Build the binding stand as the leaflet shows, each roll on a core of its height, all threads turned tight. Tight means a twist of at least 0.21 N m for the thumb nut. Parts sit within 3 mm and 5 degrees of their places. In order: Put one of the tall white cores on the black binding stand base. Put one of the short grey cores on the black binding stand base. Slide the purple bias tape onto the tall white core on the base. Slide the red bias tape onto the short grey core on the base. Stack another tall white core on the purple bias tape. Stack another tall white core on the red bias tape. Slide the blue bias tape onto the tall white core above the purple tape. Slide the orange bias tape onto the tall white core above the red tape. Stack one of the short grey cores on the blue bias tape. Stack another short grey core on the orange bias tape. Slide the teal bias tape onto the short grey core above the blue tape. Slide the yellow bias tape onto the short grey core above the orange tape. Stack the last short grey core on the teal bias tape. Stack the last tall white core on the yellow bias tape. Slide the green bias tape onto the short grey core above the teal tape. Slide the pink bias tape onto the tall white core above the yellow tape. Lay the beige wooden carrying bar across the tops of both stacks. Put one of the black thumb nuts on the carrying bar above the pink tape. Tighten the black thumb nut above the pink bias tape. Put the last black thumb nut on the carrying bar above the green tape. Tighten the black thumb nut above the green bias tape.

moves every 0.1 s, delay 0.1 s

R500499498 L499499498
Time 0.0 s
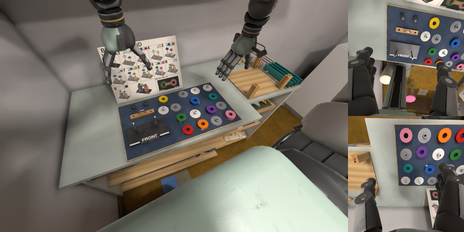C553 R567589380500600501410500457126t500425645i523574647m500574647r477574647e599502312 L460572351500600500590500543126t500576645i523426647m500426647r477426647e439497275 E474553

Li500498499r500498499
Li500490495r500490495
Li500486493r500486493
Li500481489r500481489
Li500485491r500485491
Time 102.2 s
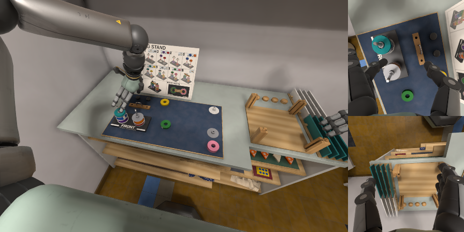C550 R644590308500600501402500520126t500425645i523574647m500574647r477574647e628503235 L450612374471594518553500585077t500548645i523402633m500453647r477400631e418512318 E512550

L544504527500505499500
L542514526500505499500r500499499
L538524524501505500500
L535531521501505500500
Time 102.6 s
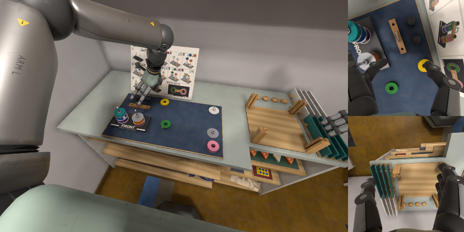C550 R644590308500600501402500520126t500425645i523574647m500574647r477574647e628503235 L469616387472594519559501581077t500548645i523398629m500453647r477398629e438516324 E512550

L532533520501505499500
L527531518501505499500e533536508
L520524512501504500500e526531505
L512516507
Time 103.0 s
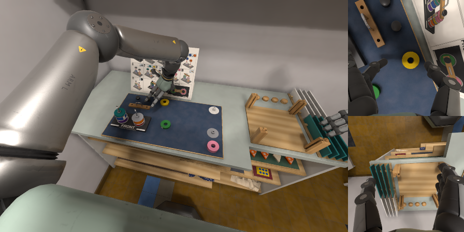C550 R644590308500600501402500520126t500425645i523574647m500574647r477574647e628503235 L483630395474594521564501576078t500548645i523398629m500453647r477398629e455530328 E512550

L505507504
hold
hold
hold
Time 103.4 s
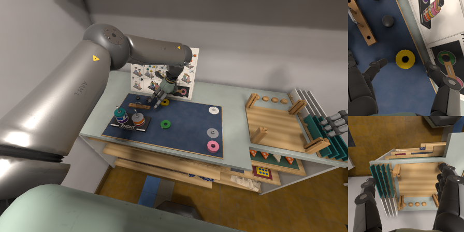C550 R644590308500600501402500520126t500425645i523574647m500574647r477574647e628503235 L486633397474594522565500576078t500548645i523398629m500453647r477398629e460536329 E512550

L499505499t500499500m500502500
L499511499t500496500m500505500
L498516499e499519503
L498517499t500496500m500505500e499520503
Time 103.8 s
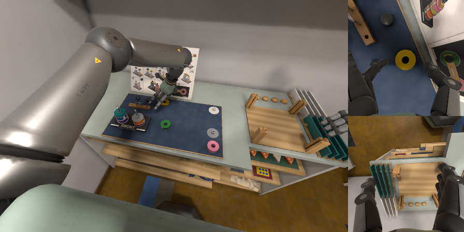C550 R644590308500600501402500520126t500425645i523574647m500574647r477574647e628503235 L486637397474594522565500576073t500547645i523398629m500456647r477398629e460537329 E512550

L497515499m500505500e502513501
L499510499t500497500m500505500
L499505498t500496500m500505500
L499503499t500495500m500505500
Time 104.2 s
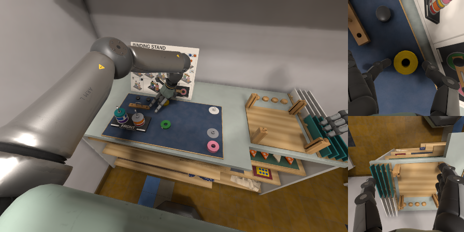C550 R644590308500600501402500520126t500425645i523574647m500574647r477574647e628503235 L485643397474594522565500576064t500543645i523398629m500462647r477398629e460543330 E512550

L499502499t500495500m500505500
Lt500495500m500505500
Lt500495500m500505500
Lt500495500m500505500
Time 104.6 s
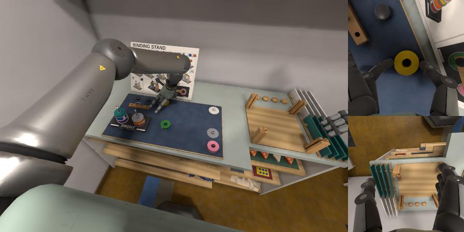C550 R644590308500600501402500520126t500425645i523574647m500574647r477574647e628503235 L485644397474594522565500576053t500538645i523398629m500467647r477398629e460544330 E512550

Lt500499500m500502500
L499498499t500495499i500501501m500508498r500502502
L498488499t500491498i500505504m500514496r500506505
L498475499t500489498i500506505m500517496r500506505
L498461499i500506505r500506505
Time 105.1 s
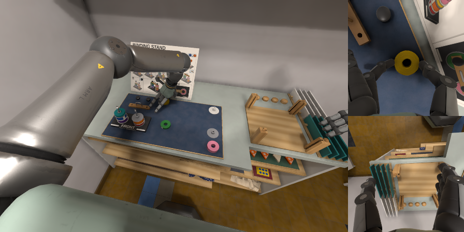C550 R644590308500600501402500520126t500425645i523574647m500574647r477574647e628503235 L485640397474594522565500576050t500536645i523401632m500469646r477401632e459542330 E512550

L498451498t500488498i500506505m500517496r500506505
L497449496i500506505r500507505
L493456491500501500500i500507505r500507505e492470493
L483467480500503500500r500507504e474468493
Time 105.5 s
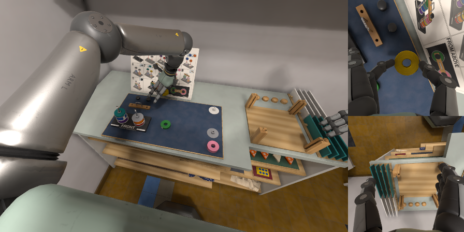C550 R644590308500600501402500520126t500425645i523574647m500574647r477574647e628503235 L485620396474594523565500576049t500536645i523407638m500469646r477408638e456530328 E512550

L472478468499505500500r500506504e456471493
L466488461499507500500i500502501r500505503
L464495457500508500500i500502501r500505502
L464499456500508500500i500503502r500502501
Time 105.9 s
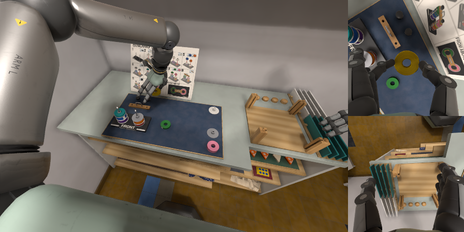C550 R644590308500600501402500520126t500425645i523574647m500574647r477574647e628503235 L473612382476594525572500569049t500536645i523412640m500469646r477415642e438517324 E512550

L465500457499508500500i500504502r500503501
L466501459499508500500i500503502r500504502
L469501462499507500500e460496483
L476500470499505500500e471497485
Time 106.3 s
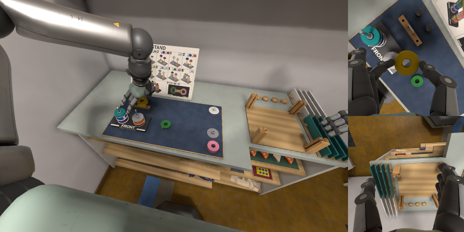C550 R644590308500600501402500520126t500425645i523574647m500574647r477574647e628503235 L458612364480594528580499560049t500536645i523415643m500469646r477420644e415513317 E512550

L484499480499503500500
L492500490i500499499r500501500
hold
hold
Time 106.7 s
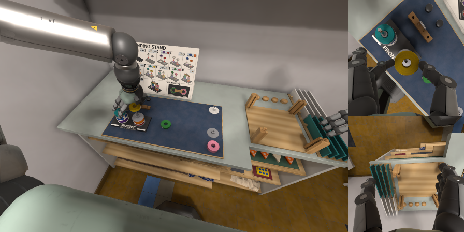C550 R644590309500600501402500520126t500425645i523574647m500574647r477574647e629503236 L453612357481594528582500557049t500536645i523416643m500469646r477422645e405513313 E512550

Li500502501
L499501499
L498508498
L497518498
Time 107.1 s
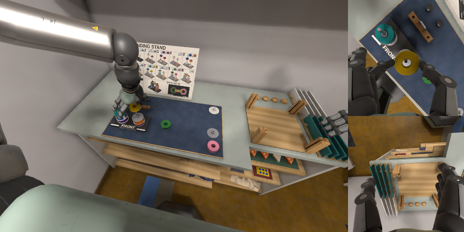C550 R644590308500600501402500520126t500425645i523574647m500574647r477574647e628503235 L453613357481594528582500557049t500536645i523417643m500469646r477422645e405513313 E512550

L498526499
L499528500
L500522499
L500515499
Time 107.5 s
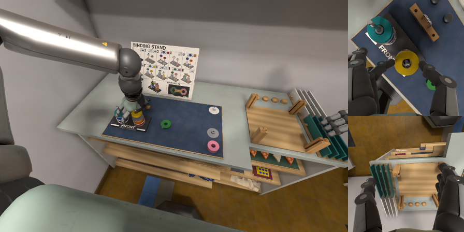C550 R644590308500600501402500520126t500425645i523574647m500574647r477574647e628503235 L453625356481594527582500557049t500536645i523417643m500469646r477422645e407519317 E512550

L499511499
L499510499
L499506499e503501502
hold
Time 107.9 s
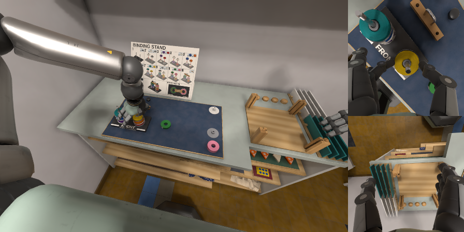C550 R644590308500600501402500520126t500425645i523574647m500574647r477574647e628503235 L453629357481594528582500557049t500536645i523417643m500469646r477422645e407522318 E512550

hold
Lt500491499i500501500m500513498
L499499499t500497500m500504500
Lt500501500i500499500m500499500
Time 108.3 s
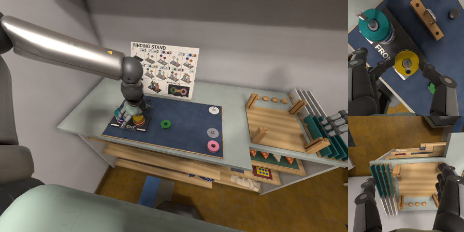C550 R644590308500600501402500520126t500425645i523574647m500574647r477574647e628503235 L453629357481594528582500557050t500536645i523418643m500469647r477422645e407521318 E512550

hold
Lt500501500
L499498499t500501500i500501500m500500499
L499491499t500503500m500498500
L499484499t500507500i500494496m500491500r500492496
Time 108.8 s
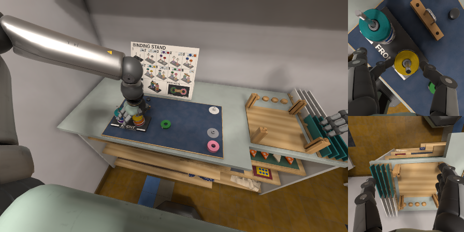C550 R644590308500600501402500520126t500425645i523574647m500574647r477574647e628503235 L453629356481594528582500557053t500538645i523417643m500467646r477422645e407521318 E512550

L499482499t500507500i500488492m500490500r500484491
L499484499t500505500i500487491m500493500r500484490
Lt500501500i500487491r500485490
L500497500i500491493
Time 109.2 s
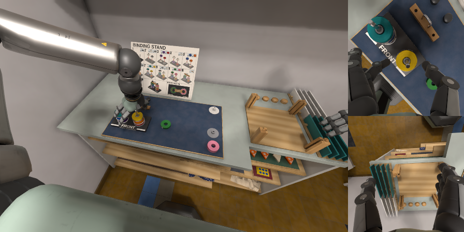C550 R644590308500600501402500520126t500425645i523574647m500574647r477574647e628503235 L453622356481594528582500557068t500544645i523408637m500458646r477409638e406518316 E512550

Li500494495r500493495
hold
L500499499t500499500m500502500r500498498
L507498497501501500500t500495500i500499499m500505500
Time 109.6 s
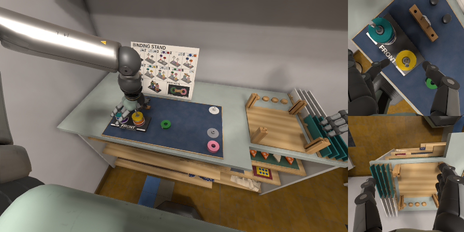C550 R644590308500600501402500520126t500425645i523574647m500574647r477574647e628503235 L453621357481594528582500557069t500544645i523398630m500458646r477399631e406517316 E512550

L516498496t500492500m500509500
L530501494500501500500t500489500m500511500
L542504492500502500500t500496500m500502500e542498515
L549506491500502500500t500496499i500501501m500506499r500499499e549499515
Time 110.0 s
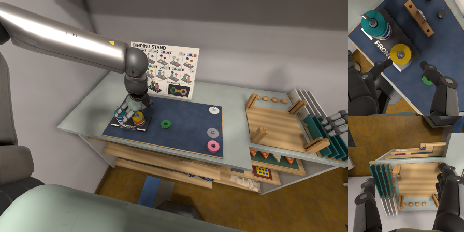C550 R644589308500600501402500520126t500425645i523574647m500574647r477574647e629503235 L461621355481594529583500556054t500538645i523398629m500466646r477399631e413517318 E512550

L551506491500502500500t500499500i500499500m500501500r500498498e550502513
L550506490500502500500t500495500m500505500e549505511
L551506490500502500500e549506508
L550507490500502499500t500498500i500501501e549508505
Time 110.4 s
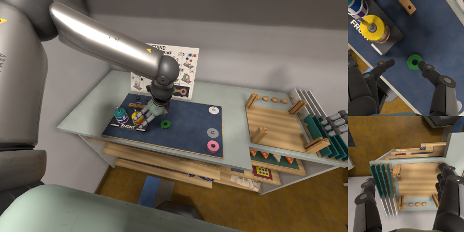C550 R644590308500600501402500520126t500425645i523574647m500574647r477574647e628503235 L483624352482594529585500553047t500534645i523397629m500469646r477400631e434517324 E512550

L550507491500503499500t500493499i500502501m500510498r500500499e551502498
L550506491t500499500i500499499m500501500r500497498e554498492
L550506491501502500500t500499500m500498501r500496496
L550505491501503500500r500496496
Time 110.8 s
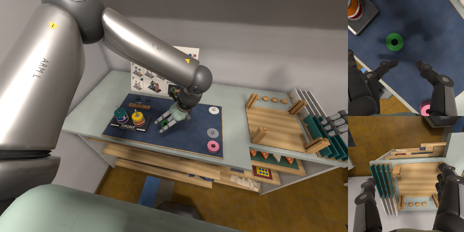C550 R644590308500600501402500520126t500425645i523574647m500574647r477574647e628503235 L506628348483594529586500551035t500529645i523399631m500476645r477402633e457518323 E512550

L551506490r500496496
L550507491500502499500
L549506491500503499500r500496496
L548505491
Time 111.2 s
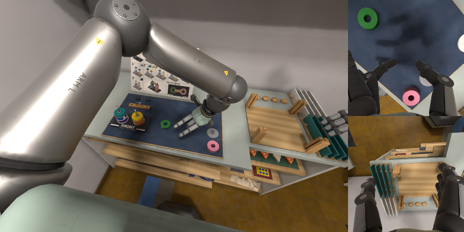C550 R644590308500600501402500520126t500425645i523574647m500574647r477574647e628503235 L528631344483594530588500548039t500529645i523397629m500472647r477401632e478523319 E512550

L543505491500502500500
L532504493
L521502496501501499500
L508501498r500496496
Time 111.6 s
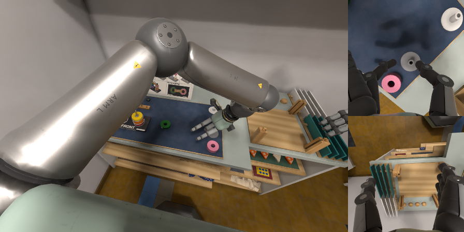C550 R644590308500600501402500520126t500425645i523574647m500574647r477574647e628503235 L547633341484594530589501545039t500529645i523397629m500472647r477401633e494530312 E512550

hold
L498499500
Lr500496496
Lt500499500m500502500
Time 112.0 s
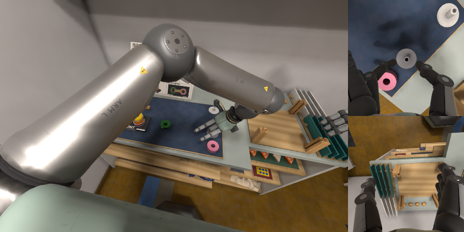C550 R644590309500600501402500520126t500425645i523574647m500574647r477574647e628503235 L550634341485594531589500545039t500529645i523397629m500472647r477401633e496531310 E512550

L499504500t500495500m500506500
L499510500
L499514500t500495500m500506500
L499516500t500495500m500506500e503518503
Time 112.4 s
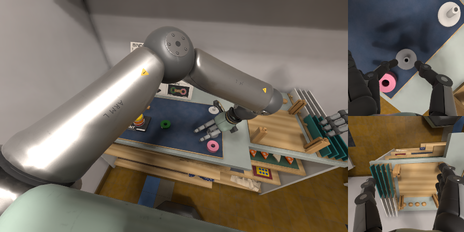C550 R644590309500600501402500520126t500425645i523574647m500574647r477574647e628503235 L550636341485594531589500545032t500526645i523397629m500476647r477402633e496532311 E512550

L499514500t500496500m500506500e502517503
L499510499t500496500m500506500e502512501
L499505499t500496500m500506500e501509501
L499502499t500496500m500506499
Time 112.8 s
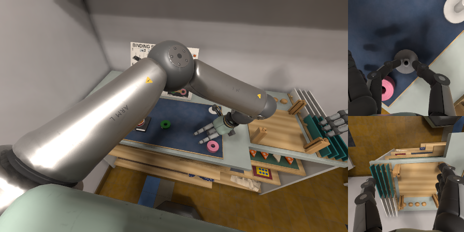C550 R644590308500600501402500520126t500425645i523574647m500574647r477574647e628503235 L550642341485594531589500545021t500521645i523397629m500483647r477402633e497538312 E512550

Lt500496500m500506499
L499501499t500499500m500503499r500496496
Lt500495498i500503502m500509496r500497498
Lt500492497i500506505m500515494r500501501
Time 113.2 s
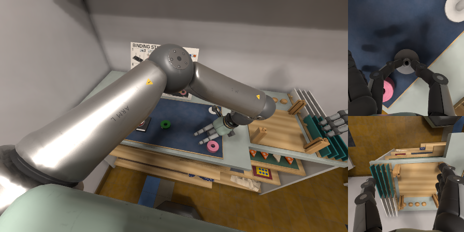C550 R644590308500600501402500520126t500425645i523574647m500574647r477574647e628503236 L550643341485594531589500545015t500519645i523397629m500487647r477402633e497540312 E512550

Lt500490496i500506505m500516493r500504503
L498498499i500506505r500507506
L497489499i500506505r500507505
L492480501i500507505r500506504
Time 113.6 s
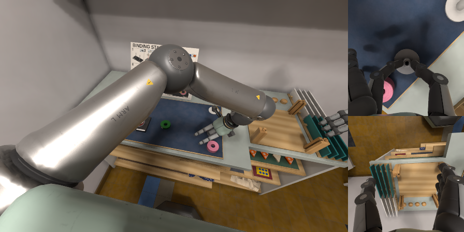C550 R644590309500600501402500520126t500425645i523574647m500574647r477574647e628503235 L550643341485594531589500545013t500518644i523404634m500488646r477405635e497540312 E512550

L479474503500498500500i500507504
L466473505500496500500i500507504e472474512
L456476507500494500500i500507504r500497498e467470511
L452481508499493500500i500507504e466471509
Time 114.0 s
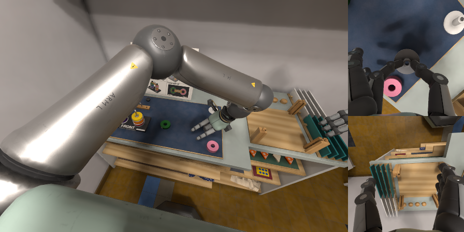C550 R644590308500600501402500520126t500425645i523574647m500574647r477574647e628503235 L539632343484594531588499548013t500518644i523413640m500488646r477415642e484527317 E512550

L451484508499492500500i500507503e467473507
L451485508500492500500e465479507
L450485507500492501500i500504502r500497498e462484508
L451485507499493501500e461487507
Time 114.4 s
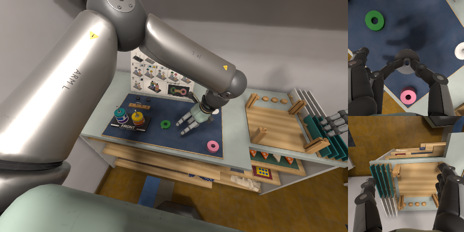C550 R644590308500600501402500520126t500425645i523574647m500574647r477574647e628503235 L518625347481594528581499558012t500518644i523421644m500488646r477414642e468517320 E512550

L450484508499493500500e459488505
L451485508500492500500e460489502
L451485508500492500500
L451485508500492500500
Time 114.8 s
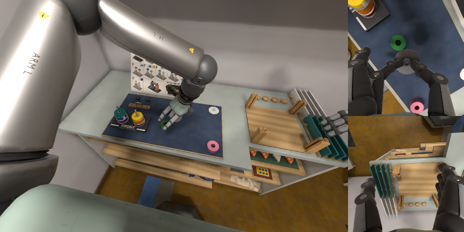C550 R644590308500600501402500520126t500425645i523574647m500574647r477574647e628503235 L500620350478594526575499566012t500518644i523422645m500488646r477414642e453512321 E512550

L450486508500492501500
L451486508500493501500
L450489508500493500500
L450493508500493500500e463497492
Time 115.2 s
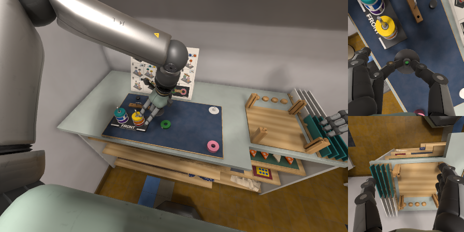C550 R644590308500600501402500520126t500425645i523574647m500574647r477574647e628503235 L478613354475594523567500574012t500518644i523423645m500488646r477414642e434509320 E512550

L449496508500492500500e465499491
L450497508500492500500e466502491
L449499508500492500500
L449500508500493500500
